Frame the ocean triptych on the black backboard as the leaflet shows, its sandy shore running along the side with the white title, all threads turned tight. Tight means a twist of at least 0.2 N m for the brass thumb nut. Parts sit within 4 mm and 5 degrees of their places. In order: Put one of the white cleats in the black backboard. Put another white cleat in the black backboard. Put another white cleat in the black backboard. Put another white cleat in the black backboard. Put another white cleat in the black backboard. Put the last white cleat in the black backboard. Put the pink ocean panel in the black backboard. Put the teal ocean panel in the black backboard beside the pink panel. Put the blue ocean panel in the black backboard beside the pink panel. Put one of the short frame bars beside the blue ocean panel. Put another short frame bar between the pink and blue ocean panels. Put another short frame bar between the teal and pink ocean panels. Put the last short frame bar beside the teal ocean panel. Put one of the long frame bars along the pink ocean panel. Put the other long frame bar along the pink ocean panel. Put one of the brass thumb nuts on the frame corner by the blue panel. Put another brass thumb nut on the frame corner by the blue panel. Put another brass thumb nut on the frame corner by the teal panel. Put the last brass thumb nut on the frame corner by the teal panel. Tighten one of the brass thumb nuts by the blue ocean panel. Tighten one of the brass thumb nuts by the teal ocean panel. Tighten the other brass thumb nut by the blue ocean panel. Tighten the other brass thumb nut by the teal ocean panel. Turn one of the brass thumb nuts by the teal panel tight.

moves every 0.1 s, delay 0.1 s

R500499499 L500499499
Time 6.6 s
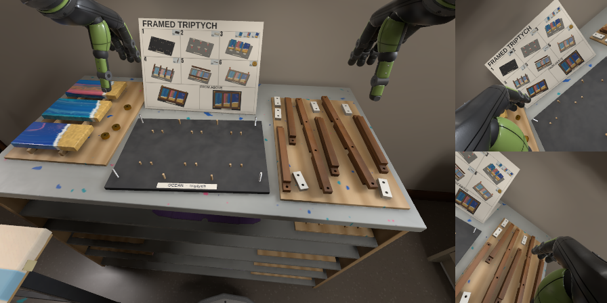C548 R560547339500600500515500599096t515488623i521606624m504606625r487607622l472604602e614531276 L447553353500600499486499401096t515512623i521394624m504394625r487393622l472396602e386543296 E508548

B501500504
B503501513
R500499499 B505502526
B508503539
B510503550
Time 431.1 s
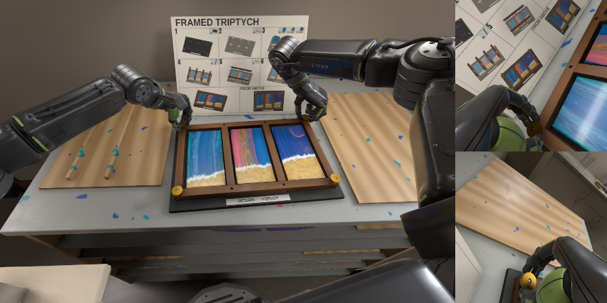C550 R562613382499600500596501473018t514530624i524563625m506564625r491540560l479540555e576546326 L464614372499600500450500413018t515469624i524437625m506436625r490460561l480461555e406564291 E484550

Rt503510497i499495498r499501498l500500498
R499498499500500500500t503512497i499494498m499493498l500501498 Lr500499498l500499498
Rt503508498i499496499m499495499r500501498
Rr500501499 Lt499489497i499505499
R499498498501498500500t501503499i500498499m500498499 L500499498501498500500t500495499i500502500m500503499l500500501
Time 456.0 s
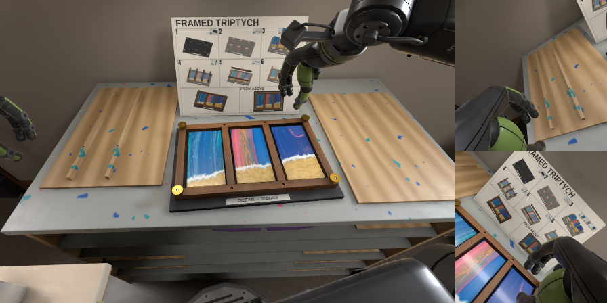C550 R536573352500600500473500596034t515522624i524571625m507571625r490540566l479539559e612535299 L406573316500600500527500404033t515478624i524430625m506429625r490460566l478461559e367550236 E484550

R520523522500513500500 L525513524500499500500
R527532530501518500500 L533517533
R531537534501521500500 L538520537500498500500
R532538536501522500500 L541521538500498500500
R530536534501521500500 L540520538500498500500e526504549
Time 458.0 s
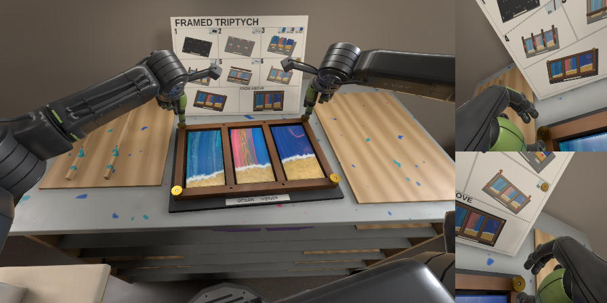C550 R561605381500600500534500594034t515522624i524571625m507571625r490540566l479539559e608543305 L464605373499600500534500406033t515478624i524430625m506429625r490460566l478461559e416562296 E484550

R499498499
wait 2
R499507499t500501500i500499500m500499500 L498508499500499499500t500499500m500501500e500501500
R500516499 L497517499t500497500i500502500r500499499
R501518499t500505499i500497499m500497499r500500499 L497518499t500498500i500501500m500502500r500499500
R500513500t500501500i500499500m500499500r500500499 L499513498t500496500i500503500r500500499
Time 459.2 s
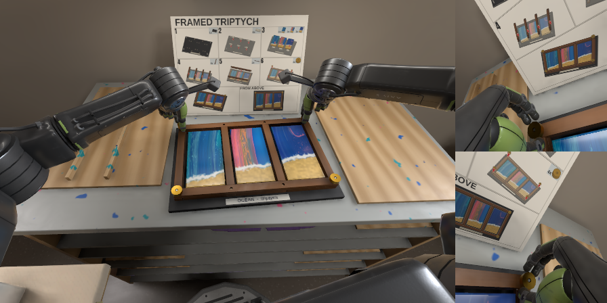C550 R561612381500600500534500594025t515528624i524568625m507568624r490540565l478539559e607545307 L463614373500600500535500406027t515474624i524433625m506431625r490460566l478461559e416565296 E484550

Lm500501500
Rt500498501
Rt500505500i500494500m500495500 Lt500497500i500505500m500506499
Rt500506500l501500500 Lm500505500
Rt500506500i500493500m500495500 L499499499t500497500i500505500m500505500
R500499499t500501500i500498500 Lt500501500i500503500m500502500
Rt501510497i499494498m499496498r500500499 Lt500494499i500503499m500502499r500500499
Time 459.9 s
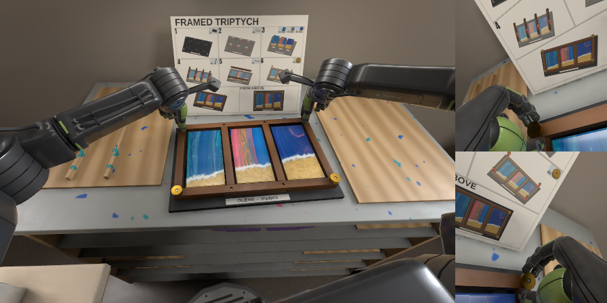C550 R561612381500600500534500594021t515529625i524563626m507564626r490540566l479539559e607545307 L463614373500600500535500406022t515473624i524436625m506437625r490460566l478461559e416565296 E484550

Rt502520493i498490496m499492496r500500497l500500497 Lt501486497i499506498m500505498r500500497l501499498
Rt502522492i498489496m499491496 Lt501487497i499505498
Rr500500497 Lt502485496i499505498m500505498r500500497l501499497
Ri498489496m500491497r500500497l501501498 L499499499500503500500t502483495i499507498m499506497r500500497
Rt501521493i498488496l501501498 L499499499500509500500t502481493i499508497m499508496r500500497l500500498
Rr500500497l501501498 L499499499500514500500t502479493i498510497m499509496r500500497l500500498
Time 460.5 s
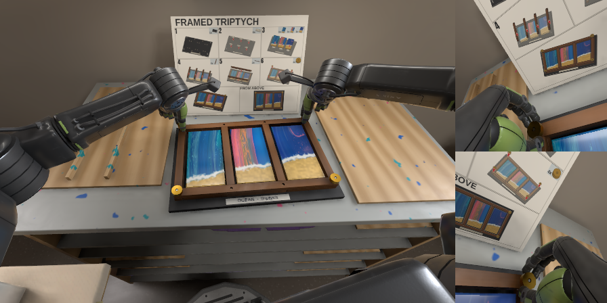C550 R561613381500600500534500594017t516531624i524562625m506563625r490540562l479540556e607545307 L463614373500600500533500406018t515471624i524438625m506438624r490460563l479460556e415565296 E484550

Rt500521493r500500497l500500498 L499499499500516500500t502477492i498512496m500509496r500500497l500500498
L500498500501516500500t502475491i498513496m500510496l500499498
Rt499514496i499492498m500494498r500501497l500500498 L500499499501516500500t500473490i498515495m500511496r500499497l500499498
Rt499513496i499493498m500495498l500501498 L500499499500517500500t499474490m500509496l500499498
L501499499500517500500t497476491m500508497l500499498
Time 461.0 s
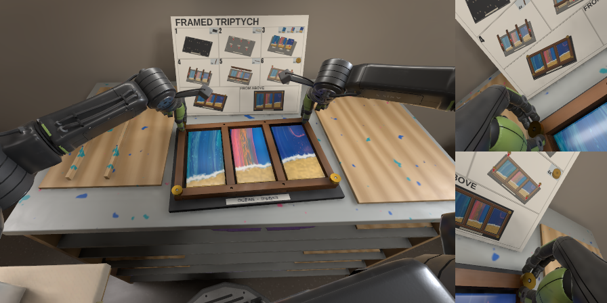C550 R562613381500600500534500594017t516530624i524562625m506563625r490540558l479540553e607545307 L463614373500600500506500400016t519470624i523437625m506441624r490460559l479459553e410566293 E484550

Rr499501499l500501499 L501499499500516500500t496477492i498514496m500507497r499499499e494497497
L501499499500516500500t495479493i499513496r499499499l500499499
L501499499500517500500t493480493m500506498
Rr500502499 L501499499500517499500t492481493i499512496m501504498r500499499
L501499499500513499500t491482494i498511496r500498499
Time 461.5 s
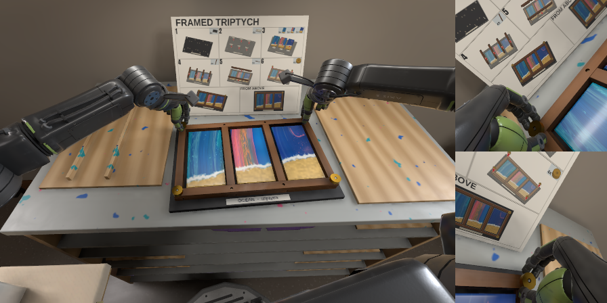C550 R562613381500600500534500594018t515530624i524562626m506563625r490542556l478542551e608545307 L463614373500600500475500403015t521470624i524438625m505442624r490458557l478458551e407566292 E484550

L502499499500507500500t490484495i498510497m501502499
Lt489484495
Li498509497m501501500
L502499498t489484494
L500499499500500500500
Lt490485495
Lm501501499
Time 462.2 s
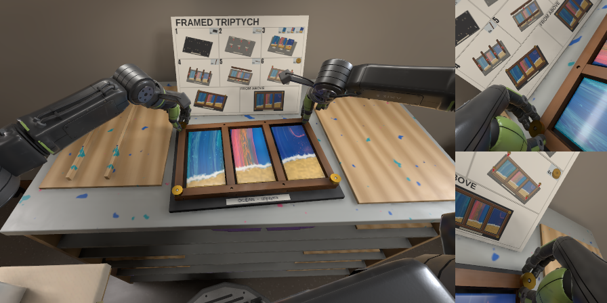C550 R562613381500600500534500594018t515530624i524562626m506563625r490543556l478542551e608545307 L463614373500600500465500406016t520471624i524437625m506442624r490457556l478458551e406566291 E484550

hold
L500499499500500500500
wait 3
Rt498514496 Lt495489497i499507498m501500500
Rt499516495i499491497m500493497 Lt497496499i500502499m501500500
Rt499518495 Lt500501500i500499500m500499500
Rt499519494i498490497m500492497 Lt499503500i500497500m500497500
Lt499505500i500495500m500494500
Lt496507500i499493500m500488501r500502504l501502503
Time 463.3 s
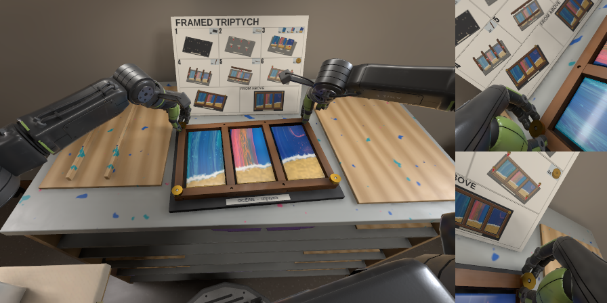C550 R562613381500600500534500594018t515530624i524562625m507563625r490543556l478542551e608545306 L463614373500600500465500406021t521473624i524435625m506441624r490457556l478458551e406566291 E484550

Lt495506500i500495500m500487501r500501503l500501503
Rt499518494i499491497m499493497 Lt496503500i500498500m500493501r500502507l500501504
Lt498500500m500499501r500501504l500501502
Lt498499500l501503504
Lr500500502l501502503
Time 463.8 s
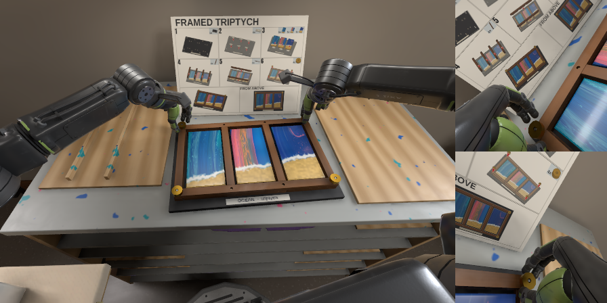C550 R562613381500600500534500594018t515530624i524562626m506563625r490543556l478542551e607545306 L463614373500600500465499406035t516479624i524429625m506429625r490459562l478460555e406566291 E484550

Lr500500502l501500504
Lt500498500r500500502l500500502
L499498499t500499500m500499500r500500502l500500501
L500493498
L502486496501501499500r500501501
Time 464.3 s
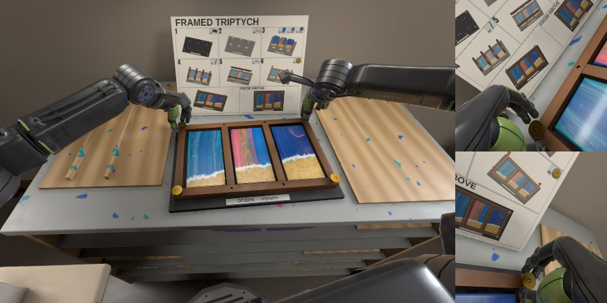C550 R562613381500600500534500594018t515530624i524562626m506563625r490543556l478542551e607545306 L463614373500600499465499406033t515477624i524429625m506429626r490459565l479461559e406566291 E484550

L503477490501499499500
L502472481500496500500
L503480464500491500500
L504492447500485500500
L505500438499483500500e480499486
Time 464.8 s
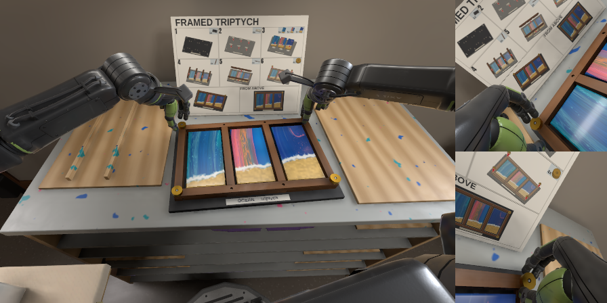C550 R561613381500600500534500594018t515530624i524562625m506563625r490543556l478542551e607545306 L465604361500600501474501403033t515477624i524429625m506429626r490460566l479461559e401562289 E484550

L505502438499483500500e487499490
L505503439499483500500e493502494
L505503440499483500500e498504498
L505503446499485500500e503504502
L504502454499488500500
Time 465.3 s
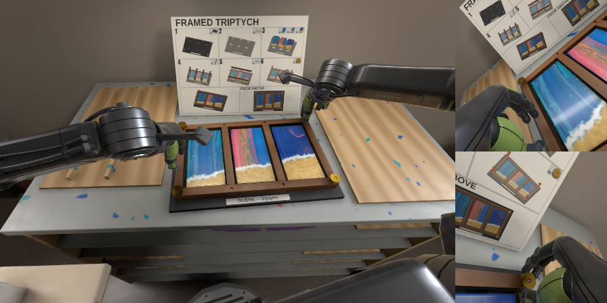C550 R562613382500600500534500594018t515530624i524562626m506563625r490543556l478542551e607545307 L468604329501600501506501400033t515477624i524429625m506429626r490460566l479461559e394563284 E484550

L503501465499491500500
L503501474499493501500
L502501486
L501500495499499500500
hold
